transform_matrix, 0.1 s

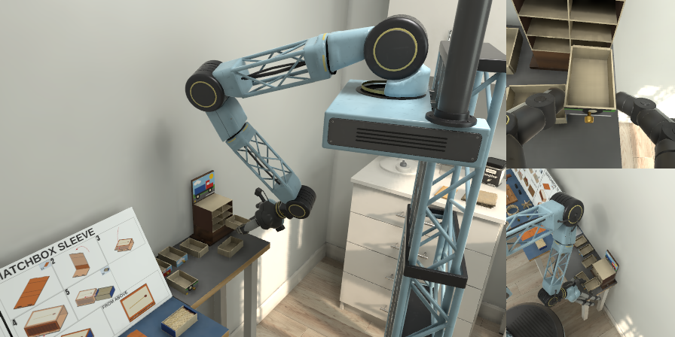R 493 -191 859, 75 -26 -60, -29 -96 5, 50, tips 0 -39 176, 30 100 174, 0 35 178, -30 100 174. Camera 35 1046 1653, 31 -86 -40, -94 -34 1
matrix: 0.590 -0.289 0.753 0.493 -0.137 -0.956 -0.260 -0.191 0.795 0.050 -0.604 0.859; gripper: 0.050; thumb: 0.000 -0.039 0.176; index: 0.030 0.100 0.174; middle: 0.000 0.035 0.178; ring: -0.030 0.100 0.174

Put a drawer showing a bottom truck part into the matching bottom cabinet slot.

matrix: 0.586 -0.288 0.757 0.499 -0.136 -0.957 -0.258 -0.192 0.799 0.048 -0.600 0.859; gripper: 0.036; thumb: 0.000 -0.034 0.175; middle: 0.000 0.028 0.176
